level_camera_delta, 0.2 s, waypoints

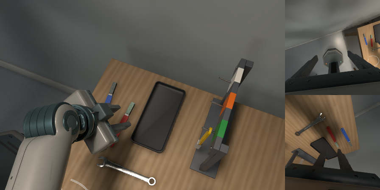R -77 627 228, 32 87 37, -53 -16 83, 42. L -465 321 534, 0 100 0, 84 0 -54, 128. Camera 732, -3 91 42, 100 3 0

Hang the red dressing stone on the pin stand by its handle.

R490520500492454488500 L500500500500500500500
